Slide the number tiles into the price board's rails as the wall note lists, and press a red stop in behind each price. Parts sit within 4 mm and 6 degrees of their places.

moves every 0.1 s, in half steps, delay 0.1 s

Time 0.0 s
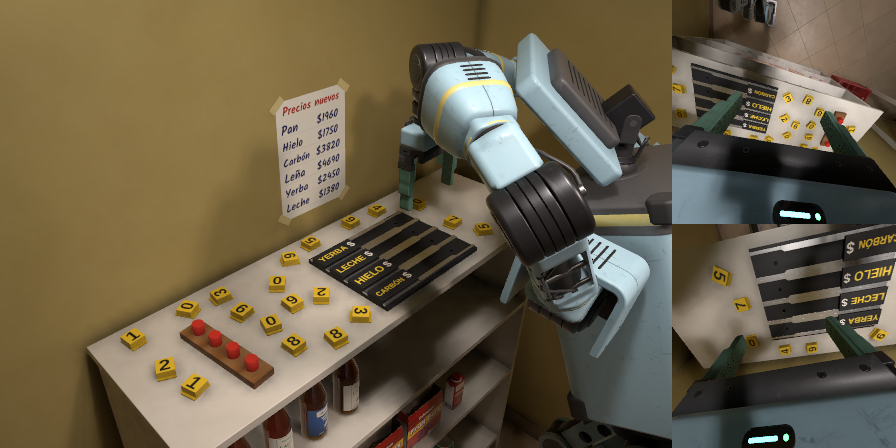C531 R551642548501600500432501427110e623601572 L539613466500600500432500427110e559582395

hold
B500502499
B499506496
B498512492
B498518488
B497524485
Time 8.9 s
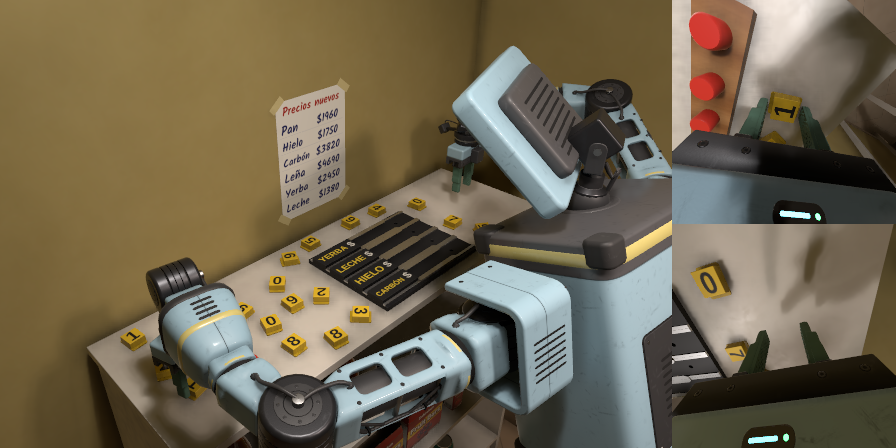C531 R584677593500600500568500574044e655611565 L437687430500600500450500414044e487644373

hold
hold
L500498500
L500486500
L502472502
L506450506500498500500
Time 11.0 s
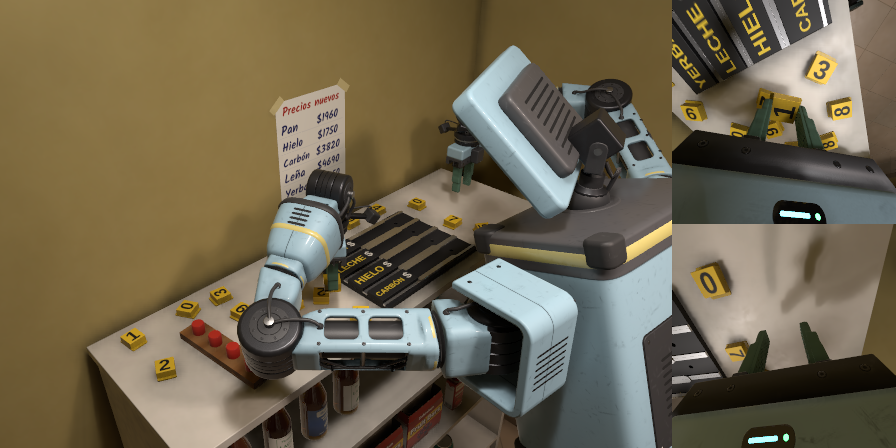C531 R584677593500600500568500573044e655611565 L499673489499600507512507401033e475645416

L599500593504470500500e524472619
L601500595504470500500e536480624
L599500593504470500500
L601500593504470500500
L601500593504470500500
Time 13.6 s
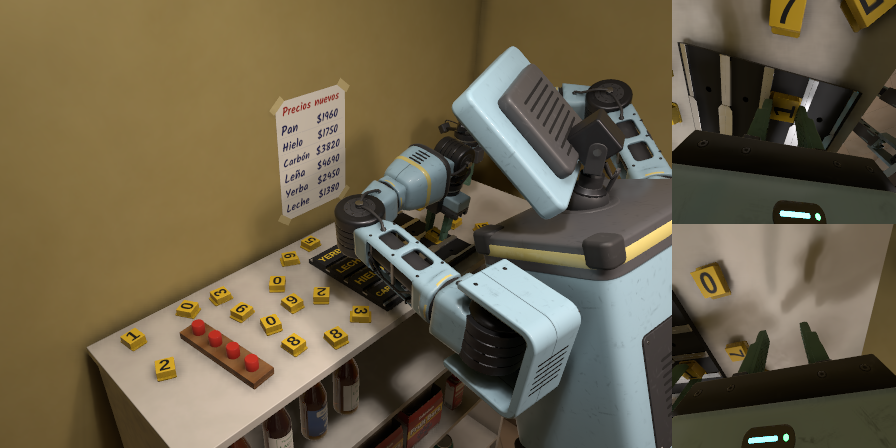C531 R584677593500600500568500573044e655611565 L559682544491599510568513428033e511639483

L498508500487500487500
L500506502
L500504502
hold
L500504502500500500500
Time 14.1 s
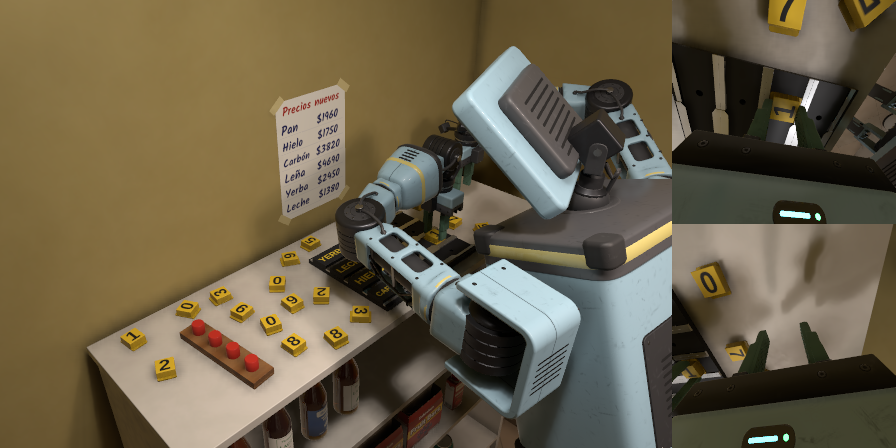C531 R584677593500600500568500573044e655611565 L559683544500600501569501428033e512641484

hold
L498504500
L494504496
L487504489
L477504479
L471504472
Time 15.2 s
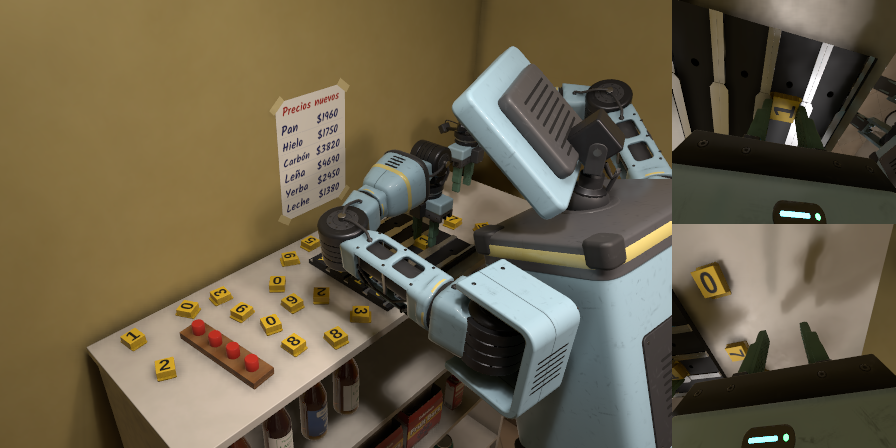C531 R584677593500600500568500574044e655611565 L551683537500600502569501428033e503642478

L498502500
hold
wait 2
L498486500
L494472498500494500500
R498500494 L478466491500478500500
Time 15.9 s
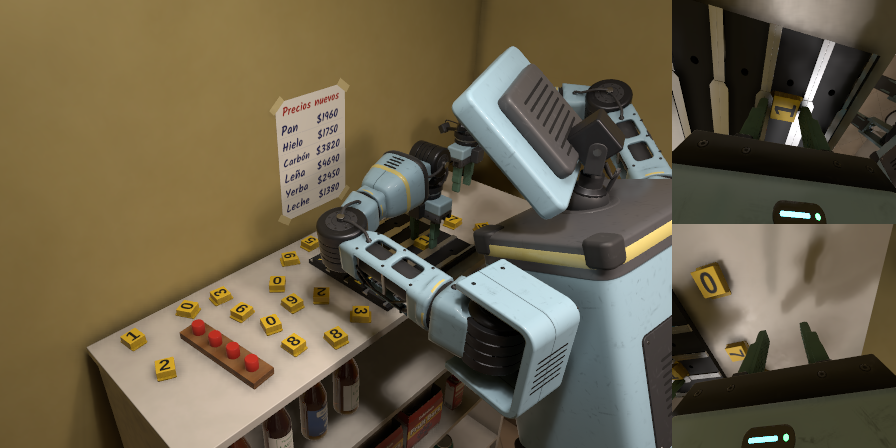C531 R584677593500600500568500573044e655611565 L551683537500600502569501428044e503642477

R495502482 L457470482498460500500
R484502455 L425482470498438500500
R474504431 L402494461498422500500e445492439
R464506412 L390500456500412500500
R463508404 L386500454500408500500
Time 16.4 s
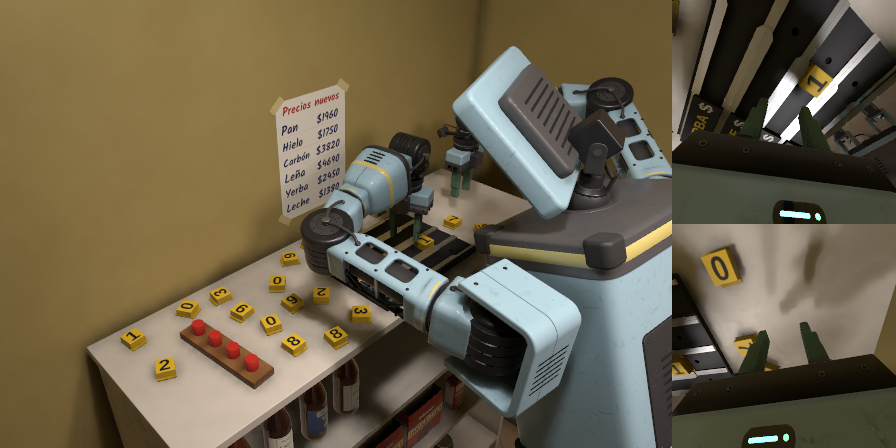C531 R581678585500600500568500573044e654610564 L536677531500600501593500464044e494639468

R472508420 L384500454498410500500
R483508445 L384500454498410500500
R489506473 L384500456498408500500
R494506492 L386502456498410500500
L384502454498410502500
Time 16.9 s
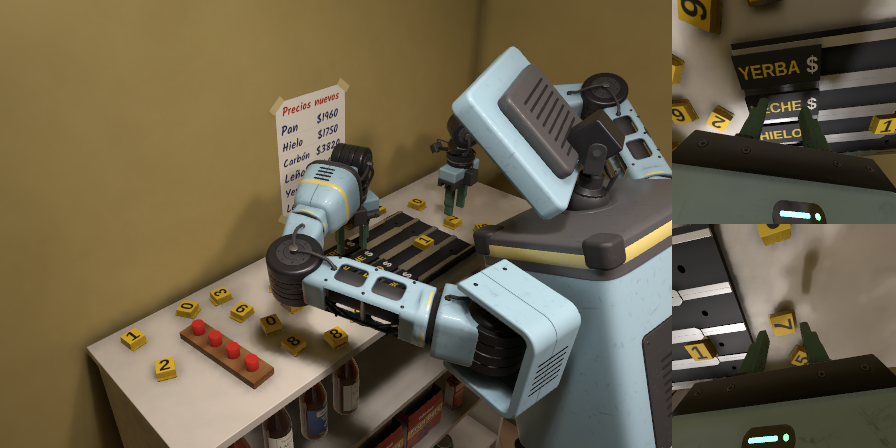C531 R575680567500600500568500574044e649607562 L505676519500600500588500547044e482639447

R500502500 L386500454500410502500
L388500456500410500500
L396504459500414500500e490496455
L418512468498430500500
L443516477500448502500
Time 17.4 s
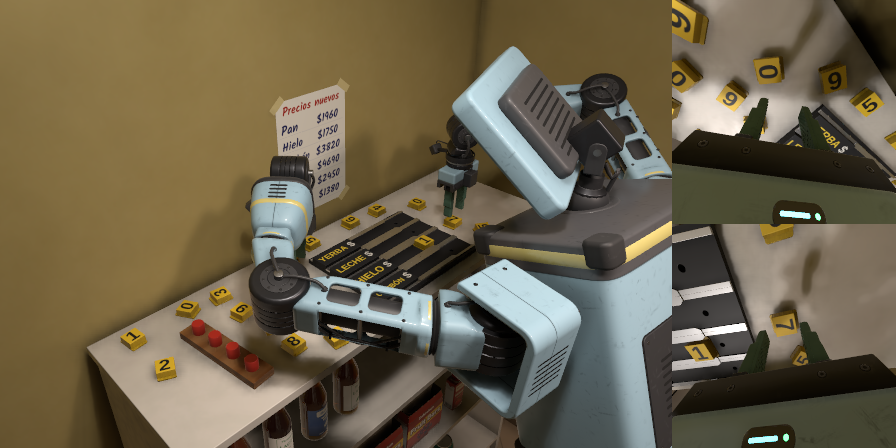C531 R574680566500600500568500573044e649607563 L475677507500600500524500597044e477640431

L471524488500472502500
L488522495500490500500
L498516500
L500510500
hold
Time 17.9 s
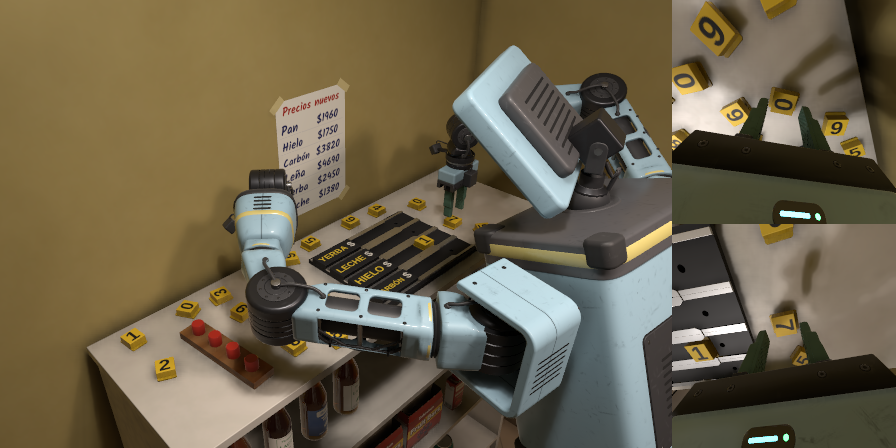C531 R574680567500600500568500574044e649607563 L467682503500600500498500600044e476642428

hold
hold
hold
R502508500
R502518500
R500528500
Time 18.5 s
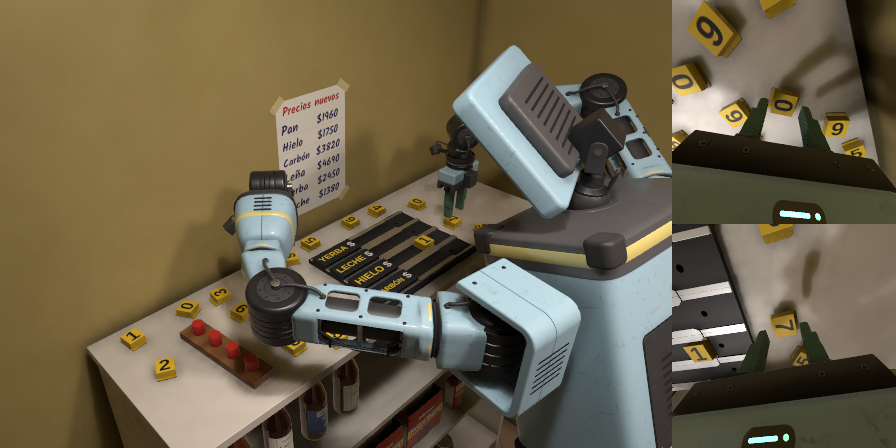C531 R575681567500600500568500573044e649607563 L467682503500600500499500600044e476642428

R500534500
R500526500
R500514500500502500480
hold
R500502500
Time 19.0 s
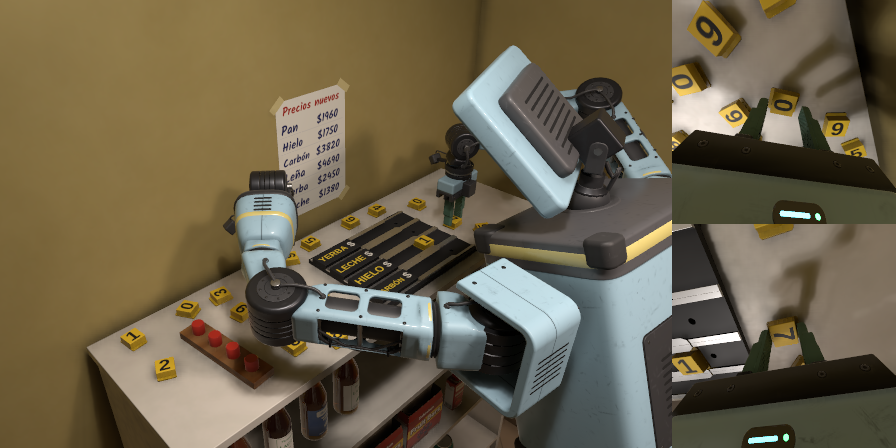C531 R574687567500600500568500573033e648610564 L467682503500600500499500600044e476642428

hold
R500498500
R500488500500498500500
R498472498502494500500
R495454490502478498500e497474486
R487444479504456496500e491476486
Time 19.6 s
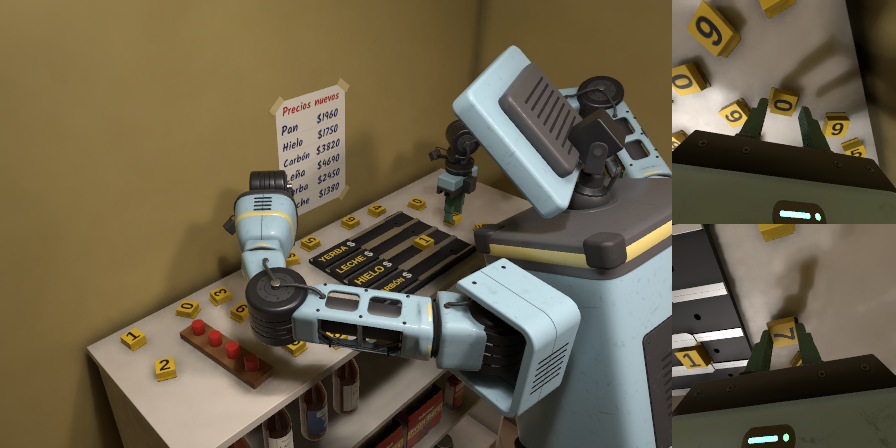C531 R574683566500600500566500576033e648609563 L467682504500600500499500600044e476642428

R478458467506432496500e481486489
R470482456508412496500e474496493
R467498450508402498500e468502494
R465502448510400501500e470504494
R463498448510400503500e472504495
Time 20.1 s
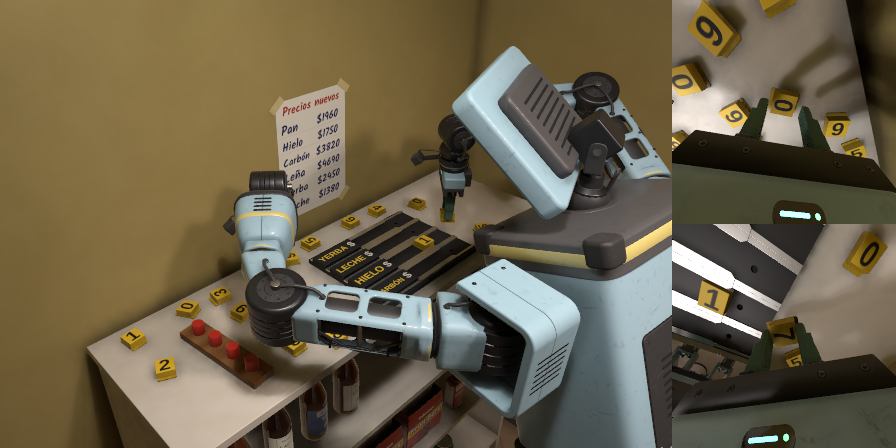C531 R567676556500600507498493600033e643606561 L467682503500600500499500600044e476642428

R467502450508406502500
R472504463506422502500
R481510473504442502500
R489510485502468502500
R496510496
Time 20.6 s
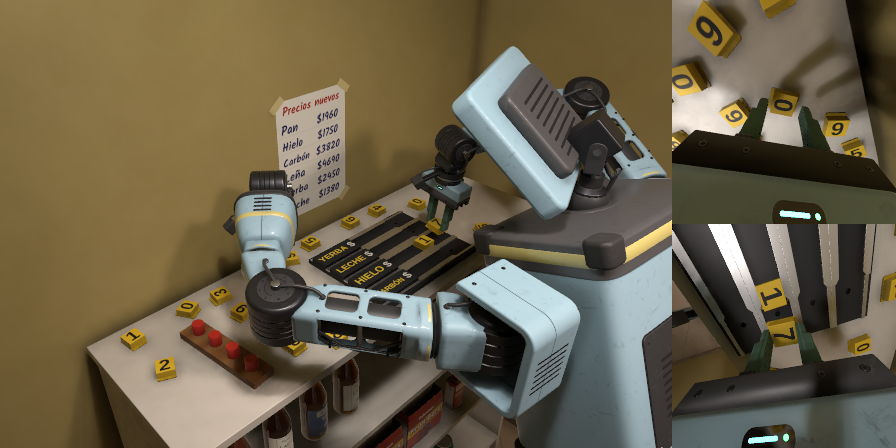C531 R560678545491599510433487573033e638608560 L467682503500600500499500600044e476642428

R500508500
R500506500500500500500
R500502500
hold
hold
R500506500
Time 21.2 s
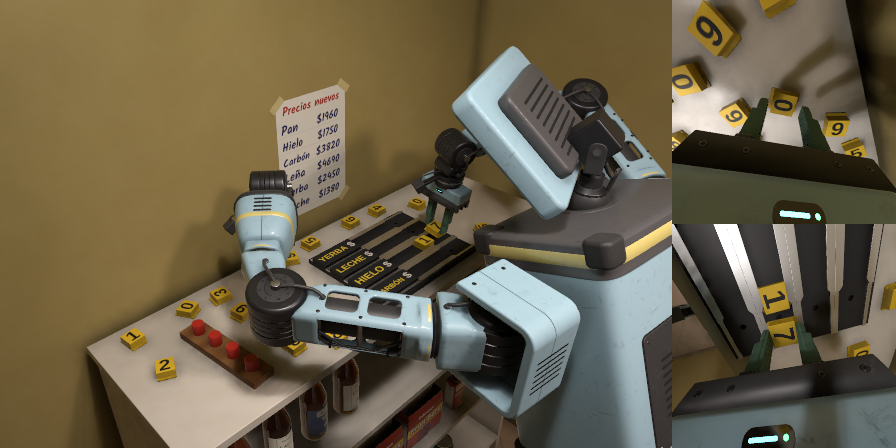C531 R560679545490599510432486572033e637609561 L467682503500600500499500600044e476642428

R498516498
R498524498
R500524498
R502514498498500500500
R504506498496500496500
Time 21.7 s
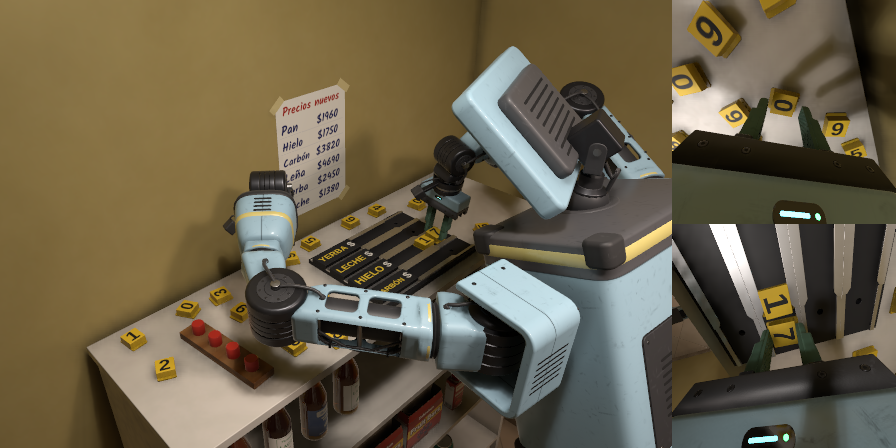C531 R559684545490599510432486572033e636611561 L467682503500600500499500600044e476642428

R502506500489500487500
R500508500481500483500e476516499
R498510500485500487500
R498508502
hold
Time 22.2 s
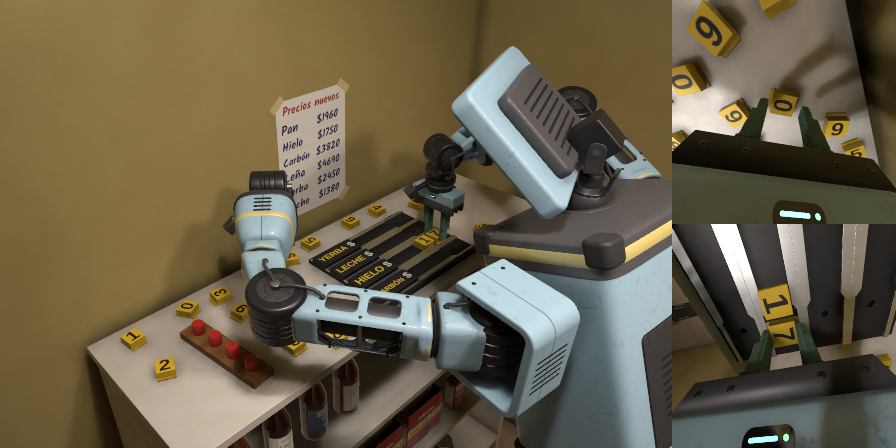C531 R560684545500600499431501573033e633614561 L467682503500600500499500600044e476642428

hold
hold
R494506496 L500500502
R487504487
R477504479
R471504472
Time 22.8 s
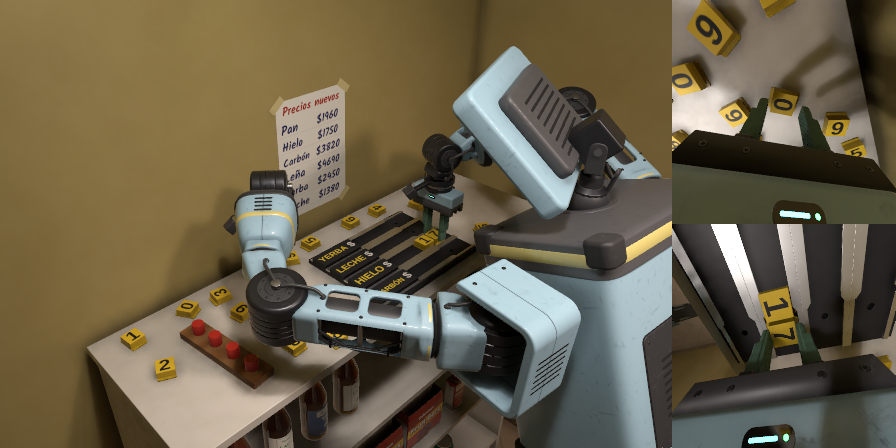C531 R559684544500600499431501573033e632614561 L467682504500600500499500600044e476642428

R471504472
R473504477
R483504485
R490504491500500500511
hold
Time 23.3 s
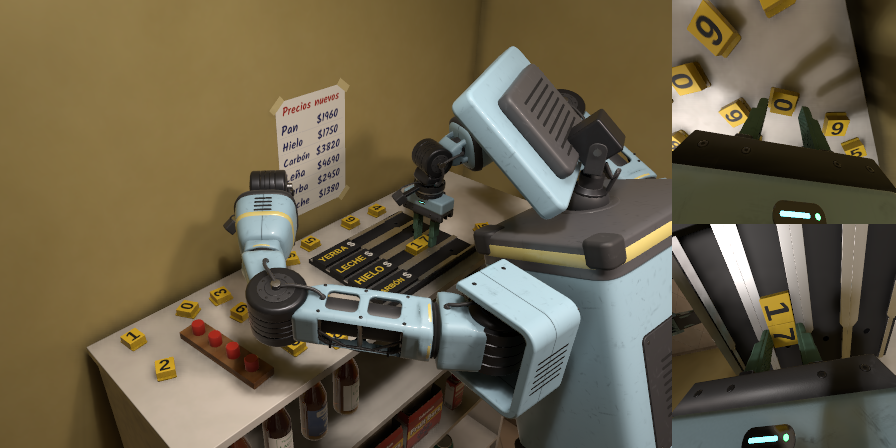C531 R552685538500600499431500573033e625614558 L467682503500600500499500600044e476642428

hold
hold
hold
hold
R500486500 L500506498
R504472502500496500500 L498512498
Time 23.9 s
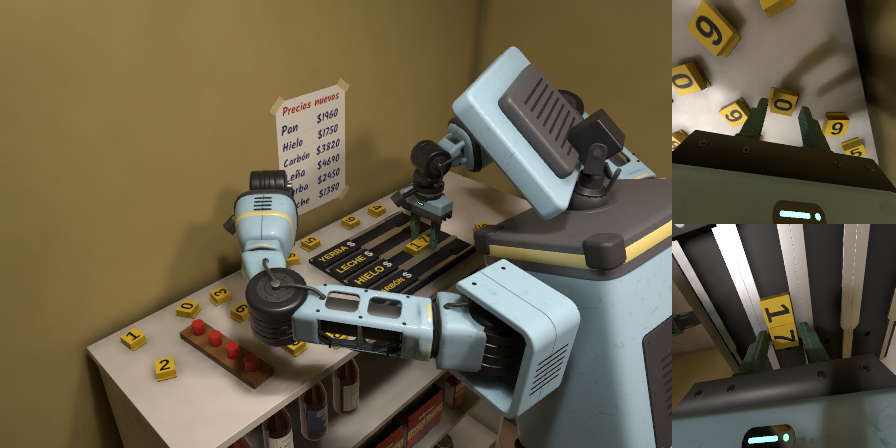C531 R552685538500600499431501573044e624615558 L467682504500600500499500600044e476642428

R520462509500486500500 L498516498
R539462518500472500500 L500520500
R562476531500456500500e567490523 L502516500
R584492542502444500500 L502508500500500502480
R596498547502438500500
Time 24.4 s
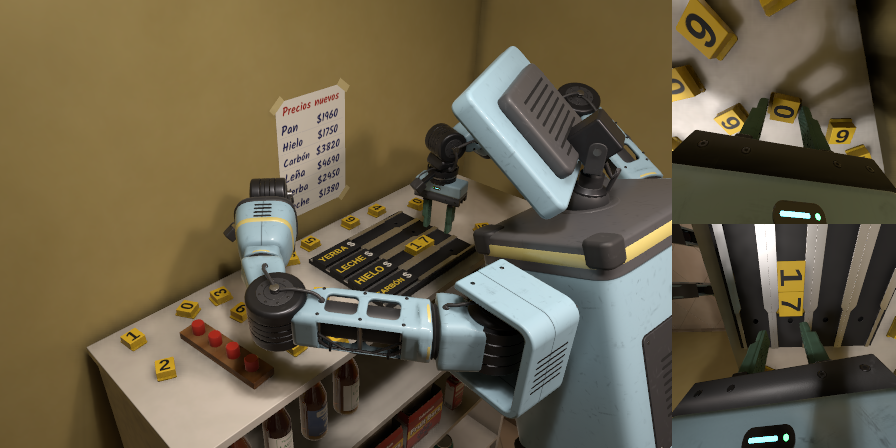C531 R562677543500600500415500553044e633611561 L467686503500600500499500600044e476644427

R600502549500436500500 L500502500
R598500549500436500500
R592504545500438498500e595522513
R572510534500448498500e574518506
R549518525500464498500e550520505
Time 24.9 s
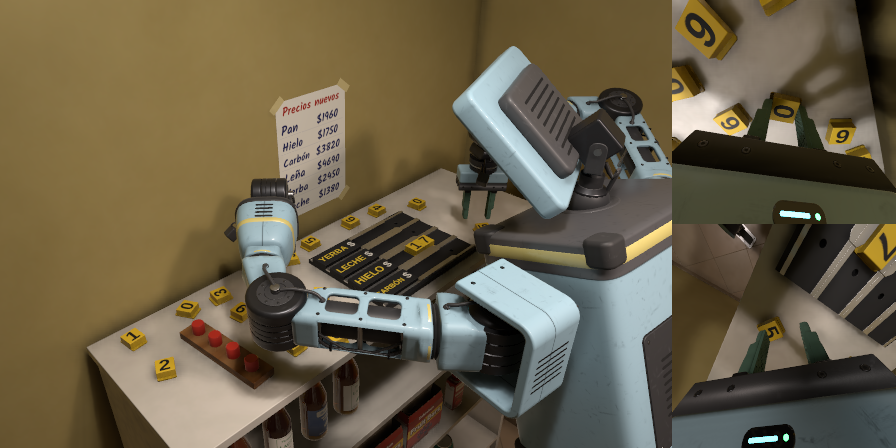C531 R588678555500600500400499498044e661617568 L467687503500600500499500600033e476644427

R523522513500480500500e526516503
R508524504500492500500
R502516500
R500508500
hold
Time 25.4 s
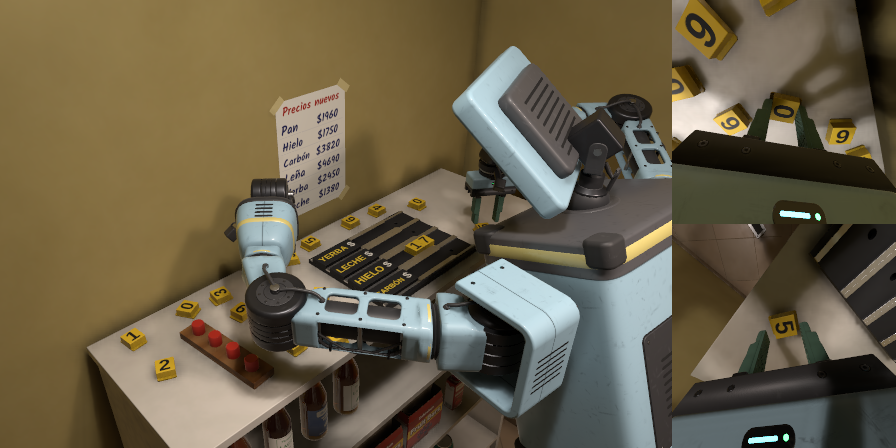C531 R592682557499600500401499484044e668621569 L467687503499600500499500600033e476644427

hold
hold
R498506500
R498512500
R500520500
R500524498
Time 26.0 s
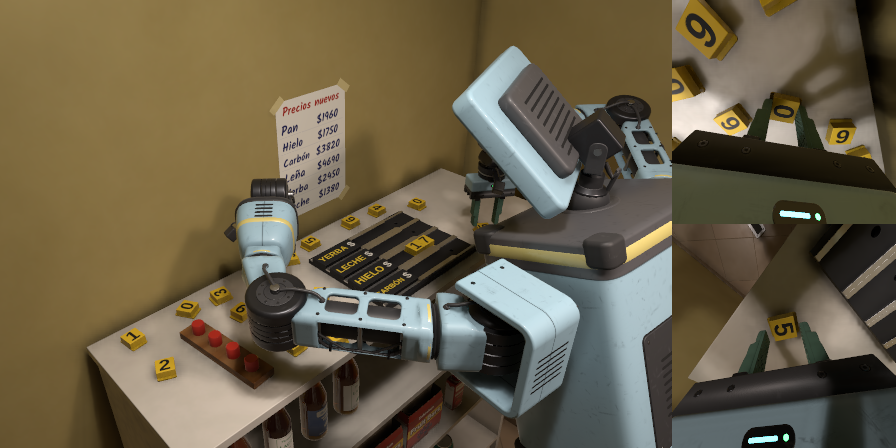C531 R592684557499600500401499484044e668622569 L467687503499600500499500600033e476644427

R500520498
R500510500502500498480
hold
R500500500500500500500
hold
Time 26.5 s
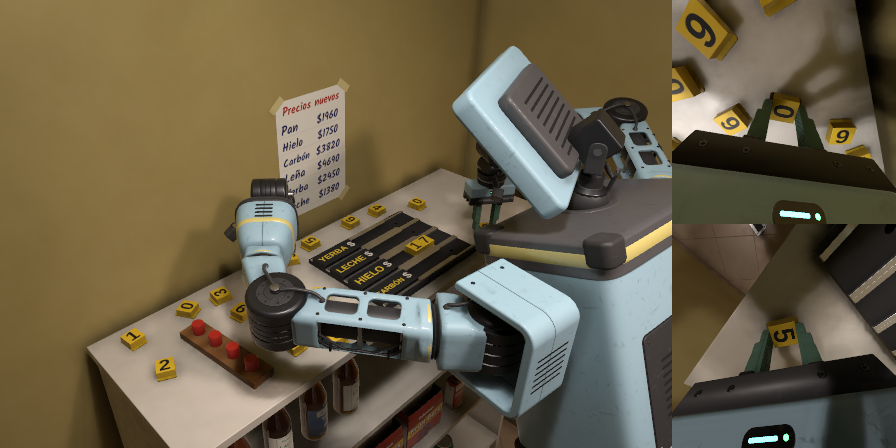C531 R592688557500600500401500485033e667623569 L467687503499600500499500600033e476644427

R500498500
R498486500
R494472500500504502500
R478454493500520504500
R459444484500538504500e468462490
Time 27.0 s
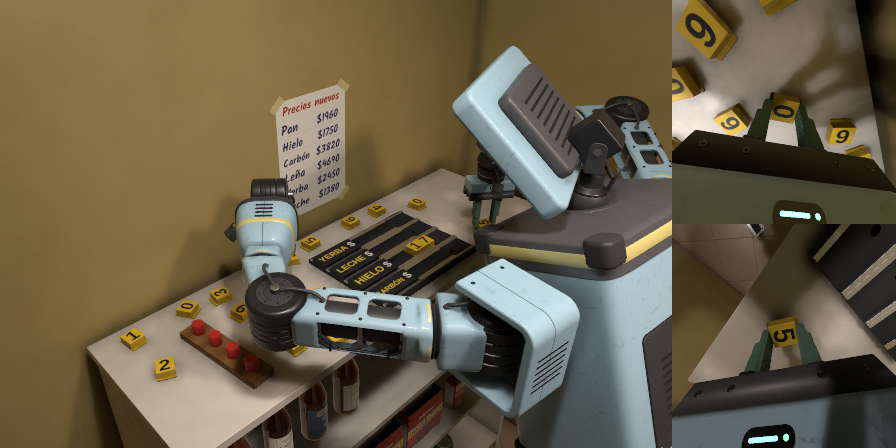C531 R591684557499600500401499488033e667622569 L467687503499600500499500600033e476644427

R429458472500558508500e443456487
R408484463501574510500
R398498461503584512500
R400500463503582512500
R421508472503568510500
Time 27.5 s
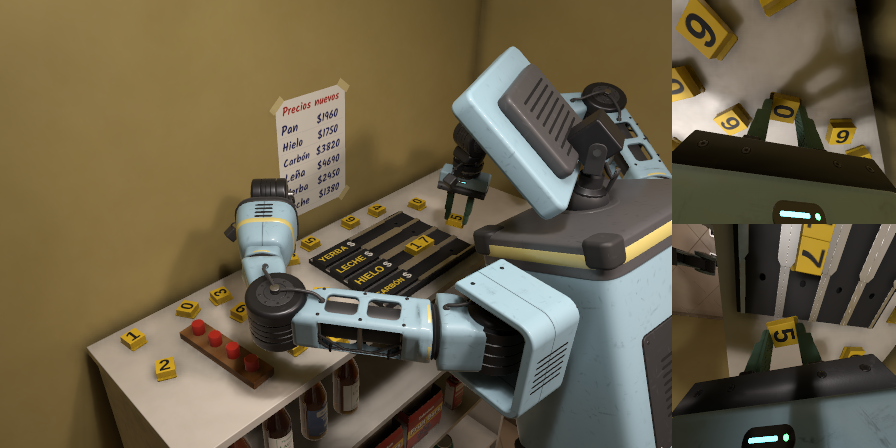C531 R570677549492600505413491548033e650613566 L466687503499600500499500600033e476644427

R447514481504550506500
R472518491504528504500
R490518497502510502500
R498512500e496498498
R500506500
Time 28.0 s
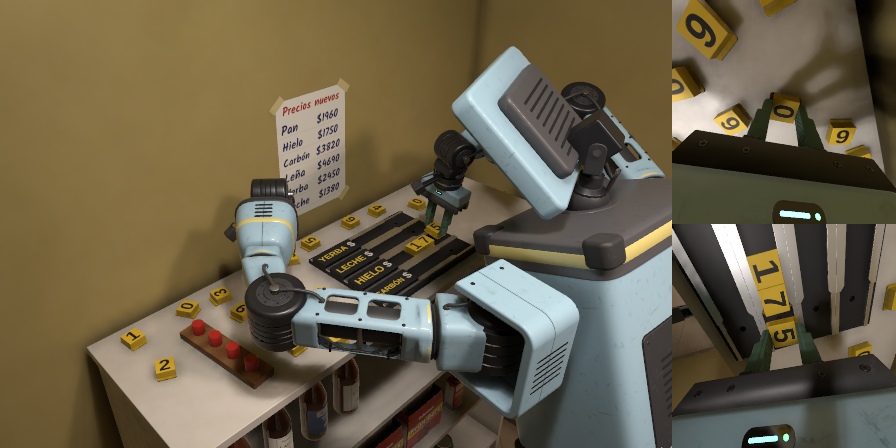C531 R559680545491599510432486572033e637611562 L467687503499600500499500600033e476644427

hold
R502502500
hold
hold
R500510500
R500520500
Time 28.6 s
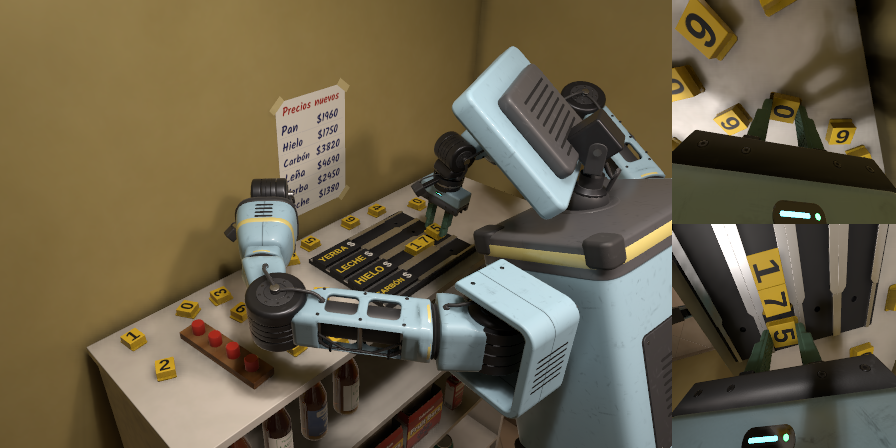C531 R560681545490599510432486572033e637611562 L467687503499600500499500600033e476644427

R502516498498500498500
R504506496496500496500
R502504498489500489500
R500508500481500483500
R498508500487500485500
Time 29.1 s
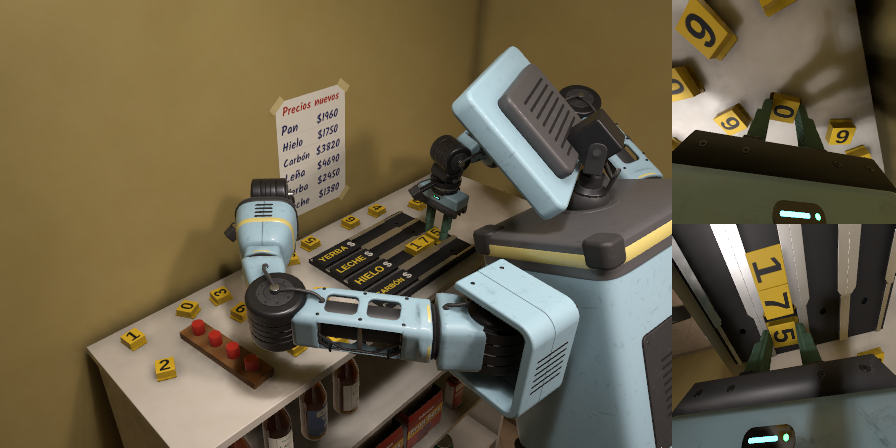C531 R560684545496600504432494573033e635613562 L466687503499600500499500600033e476644427

R498506500
R498504500500500500500
hold
hold
R494504496
R489504489
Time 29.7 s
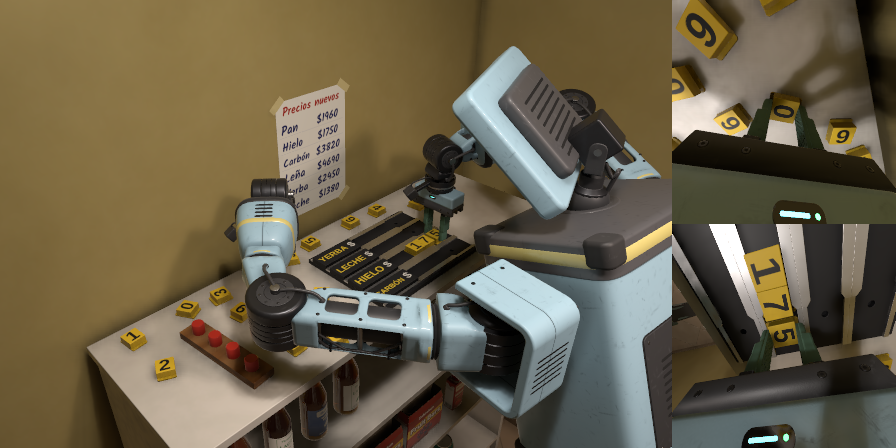C531 R560685545501600501432500573033e632616562 L467687503499600500499500600033e476644427

R479504479
R471504472
R471504472
R475504477
R483504485
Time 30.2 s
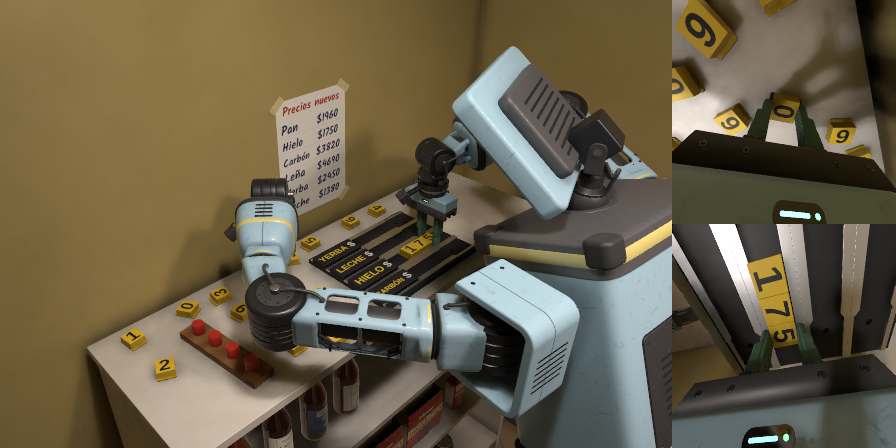C531 R554685540501600500432500573033e627616560 L467687503499600500499500600033e476644427

R490504491500500502511
hold
hold
R498500500500500500500
hold
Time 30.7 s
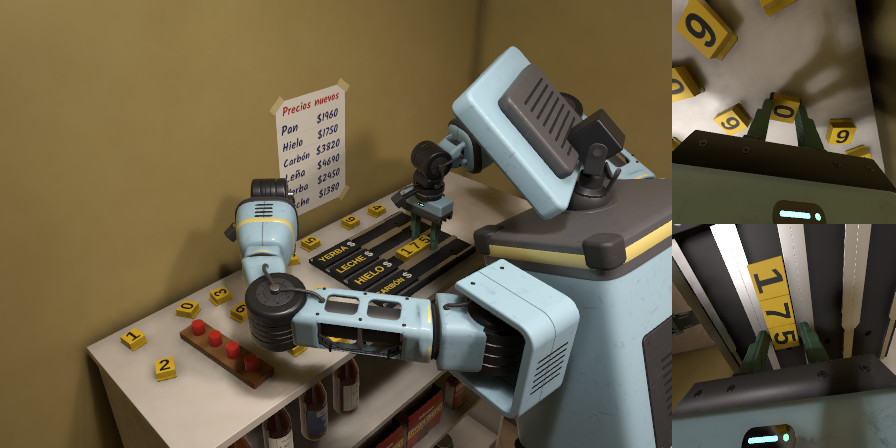C531 R552685538500600500432500573044e624616559 L467687503499600500499500600033e476644427

hold
hold
R500486502
R502472504500504500500
R501470512500522500500e508478494
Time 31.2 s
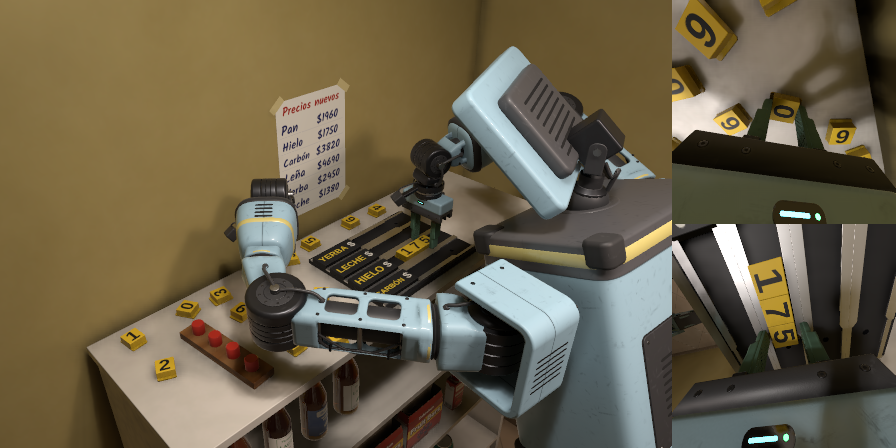C531 R552683538500600500432500573044e624616558 L467687503499600500499500600033e476644427

R503478524500542500500e512480497 L500498500
R504486540500566500500e512484499 L502488502500502500500
R507494554498584500500e514490503 L506472504500506500500
R509496565500594500500e516490503 L523448511498520500500
R509500565500596500500e516492503 L549436521498540500500
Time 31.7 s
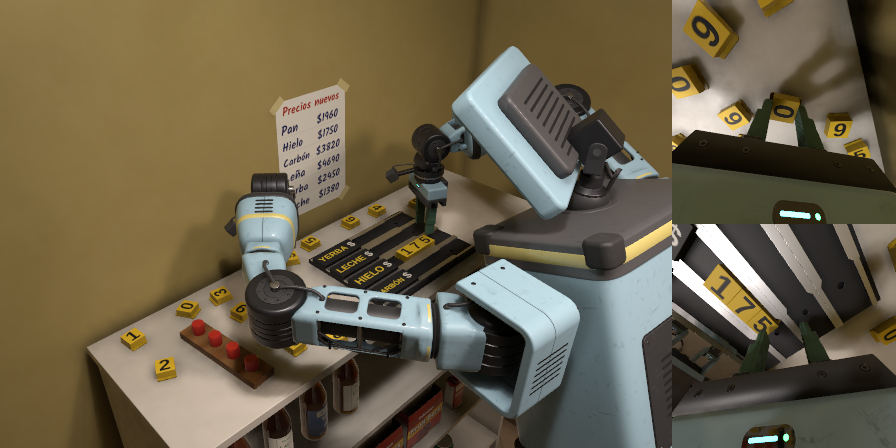C531 R553679548501600500481500598044e627611558 L467682504499600500502500600033e476643428

R509500563500596502500e516492503 L580450534496562500500
R509496565500596502500e512492501 L606474546496580502500e515476555
R509498567500596500500 L621492554496588502500e521470563
R509498565500596500500 L625498555496590502500e526474569
R509496565500596500500 L625498555498590504500
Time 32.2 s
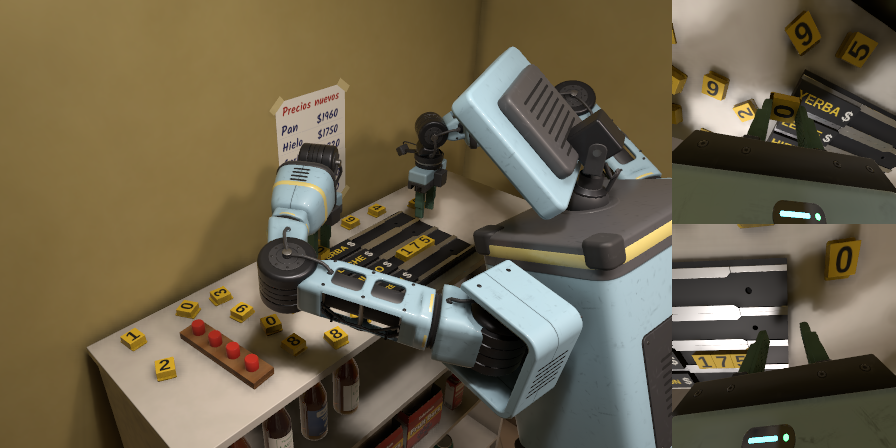C531 R555678565500600499565500576044e630609558 L493673515497600497564504577033e480636440

R509500565500596500500 L625502555498590504500
R507500564500596500500 L627502557498592504500
R507498564500596500500 L625500559500590504500
R509498565500596500500e494520508 L625500559502590504500
R509498563500596500500 L625500557502590504500
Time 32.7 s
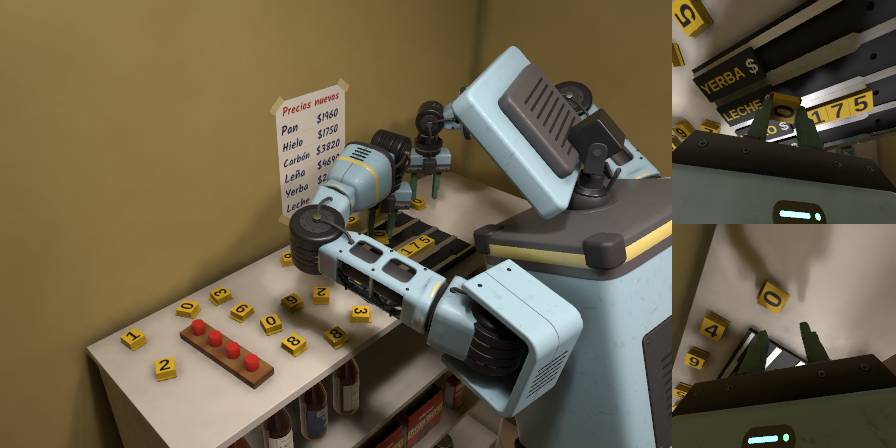C531 R557678583500600500600500496044e630610558 L527673530491600500600509502033e491633462

R509498557500590500500e492520506 L623500556504590504500
R508498546500578500500e492520506 L615502554504586502500
R502500530500552500500 L590512541504570502500
R501498516502528500500 L563520527504550502500
L531526514502528500500
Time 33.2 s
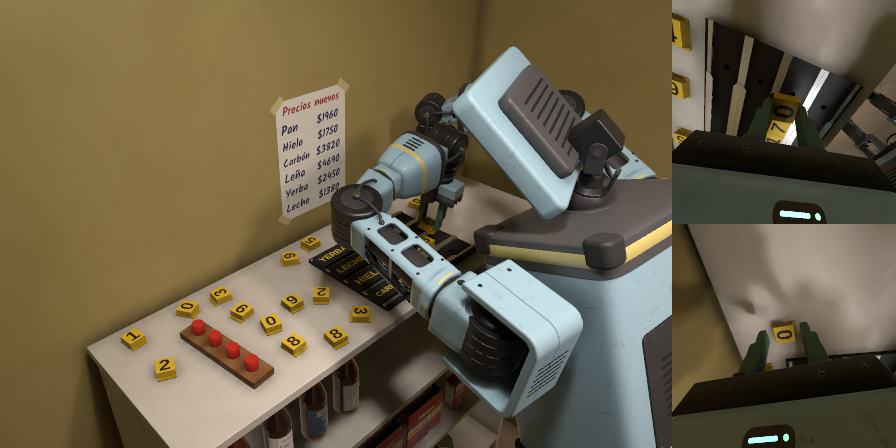C531 R559677595500600500575500434044e628615560 L556675543490599510574514434033e509633481

R500500500500502500500 L512526505500512500500
L500520502
L500512500
hold
hold
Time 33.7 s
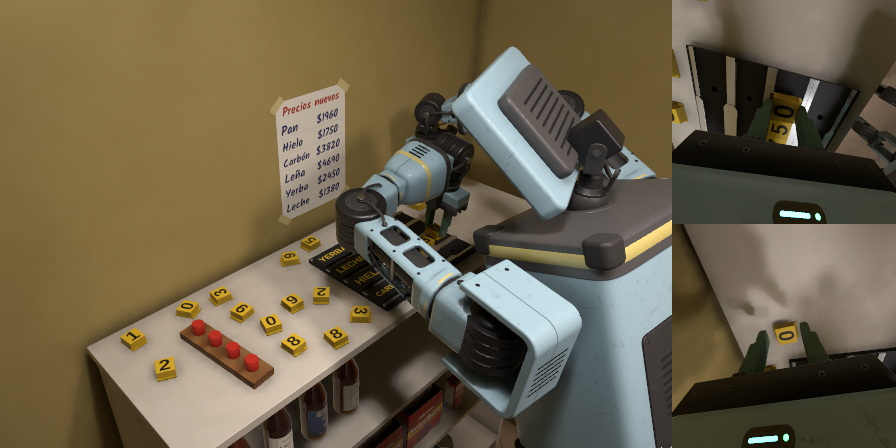C531 R559677595500600500573500432044e627615560 L559680545491599511568514428033e511636483

hold
L500510500
L500518498
L500516496
L502508496498498498500
L502506498489498489500
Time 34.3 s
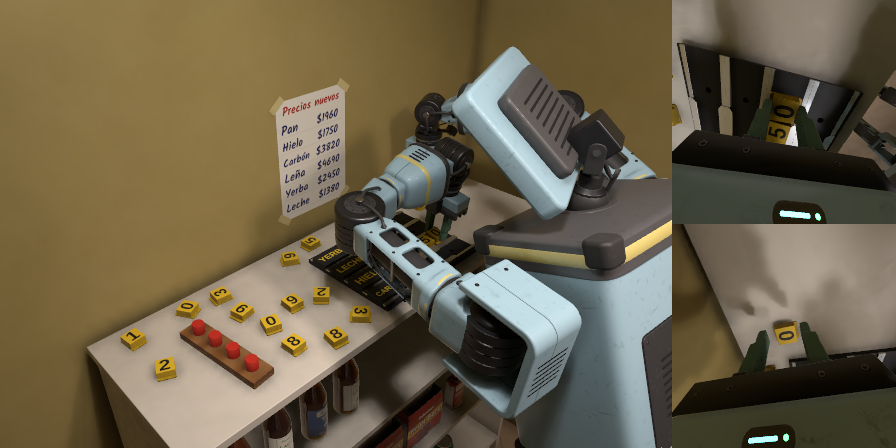C531 R559677595500600500574500432044e627615560 L559683544491599511568514428033e511637483

L500506500481500483500
L500508502487500487500
L500506502496500496500
hold
hold
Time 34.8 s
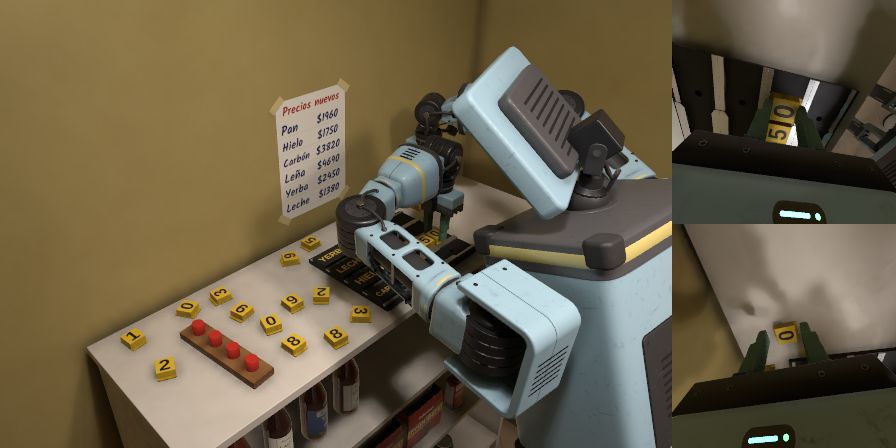C531 R559677595500600500574500432044e627615560 L559684544500600501569501428033e511639484

hold
L494504496
L489504489
L481504483
L473504477
L471504474
